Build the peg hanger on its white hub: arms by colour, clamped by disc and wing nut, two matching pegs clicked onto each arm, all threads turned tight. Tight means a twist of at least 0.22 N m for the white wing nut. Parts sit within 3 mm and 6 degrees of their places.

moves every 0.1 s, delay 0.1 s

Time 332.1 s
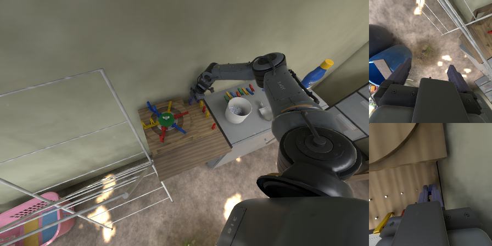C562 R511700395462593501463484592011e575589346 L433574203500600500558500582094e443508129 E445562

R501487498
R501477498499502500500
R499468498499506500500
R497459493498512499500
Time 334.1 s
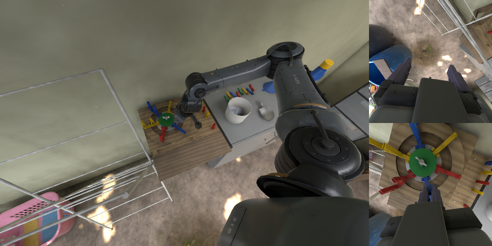C562 R493667342473594520560500580011e580580347 L433574203500600500558500582094e443508129 E445562

R496502496
R493504492
R494505492
R497506495
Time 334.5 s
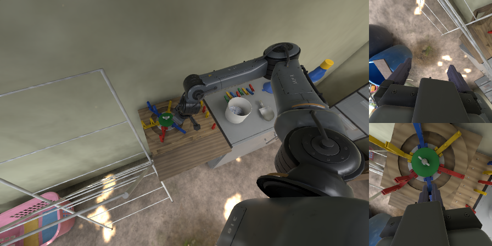C562 R491668340473594520560500580011e578580347 L433574203500600500558500582094e443508129 E445562

R498507497
R499508499
R500512500
R501515500
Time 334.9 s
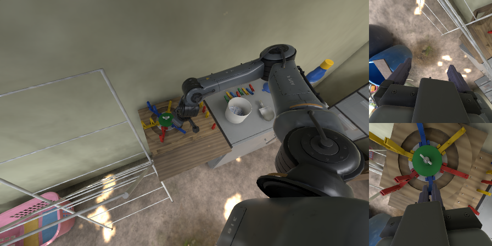C562 R490671339473594520560500580011e576582347 L433574203500600500558500582094e443508129 E445562

R501514500
R501511500
hold
hold
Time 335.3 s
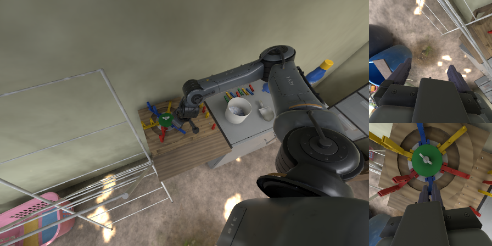C562 R490673339472594520559500580011e577583347 L433574204500600500558500582094e443508128 E445562

R501504500
R501498500
R501497500
R500497500
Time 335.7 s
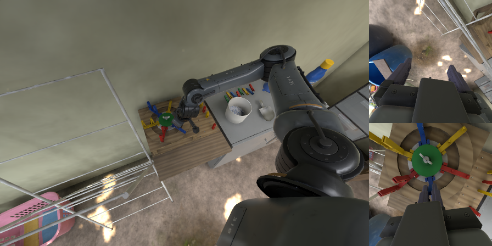C562 R490672339472594521560500580011e577582347 L433574203500600500558500582094e443508129 E445562

hold
hold
R501500500
R501501500500500500519
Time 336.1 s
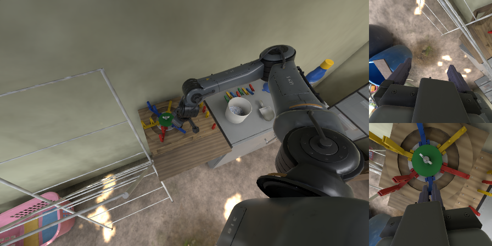C562 R490672339472594520560500580011e576582347 L433574203500600500558500582094e443508129 E445562

R501502500
hold
hold
hold
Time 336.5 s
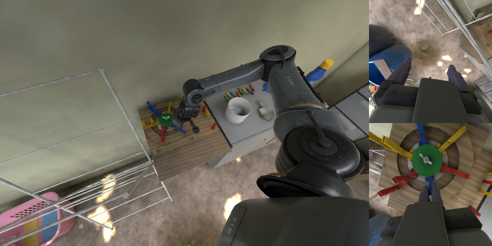C562 R490672339472594521560500580012e577583347 L433574203500600500558500582094e443508129 E445562

hold
R500498500
R500490500
R501481499
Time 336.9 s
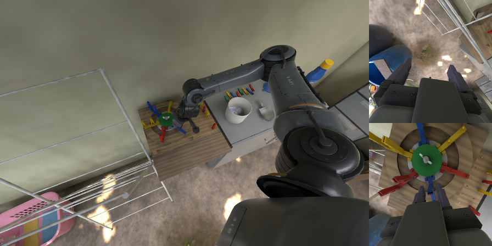C562 R491672339472594520560500580030e577583347 L433574203500600500558500582094e443508129 E445562

R507470498e507485500
R516465498500499500500
R531474505500493500500
R545489513500486499500
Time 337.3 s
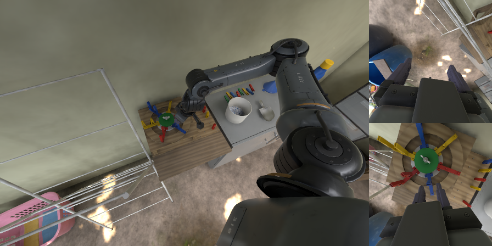C562 R495659339471594520558500582030e581577347 L433574203500600500558500582094e443508129 E445562

R550505519500479499500
R547516523500474500500
R543523527500471501500
R539526528500470500500
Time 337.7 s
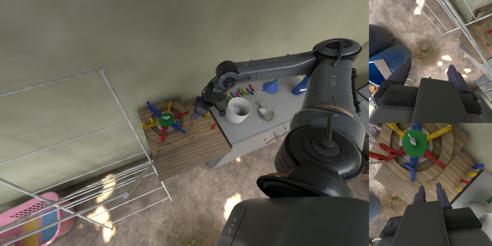C562 R516662348467594510528500596030e606571337 L433574203500600500558500582094e443508129 E445562

R536529529500469500500
R533531530500469500500
R530533530500473500500
R523533529501478500500
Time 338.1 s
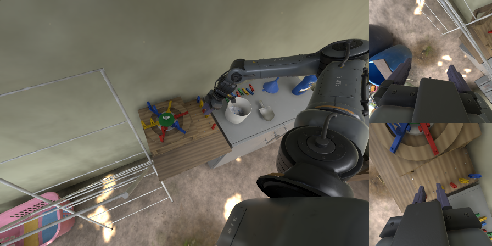C562 R532675361467594494483501599030e611569333 L433574203500600500558500582094e443508129 E445562

R514530523501484500500
R507526516500490500500
R503519509500495500500
R501511504
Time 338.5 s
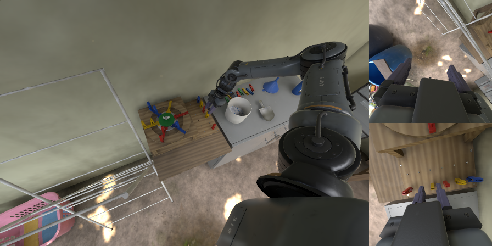C562 R538688370468594486462501593030e604574338 L433574203500600500558500582094e443508129 E445562

R500505501
hold
hold
hold
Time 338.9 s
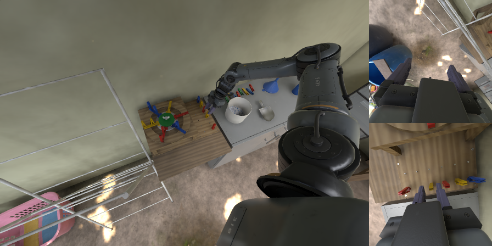C562 R538690370468594486462500592030e602576339 L433574203500600500558500582094e443508129 E445562

R500509500
R500518500500501500500
R500521499
R499519500
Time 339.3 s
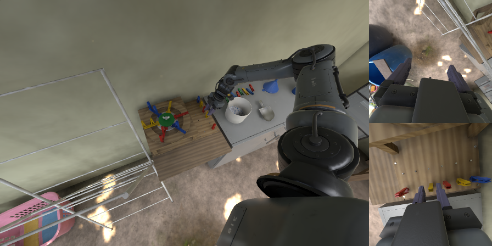C562 R538695370468594487463501593030e600577340 L433574203500600500558500582094e443508129 E445562

R500513501
R500507500501500500470
R500503500
hold
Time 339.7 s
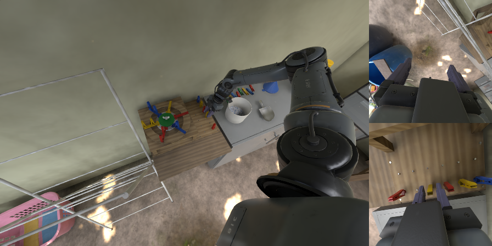C562 R538700370468594487463500593030e598580341 L433574203500600500558500582094e443508129 E445562

hold
hold
hold
hold
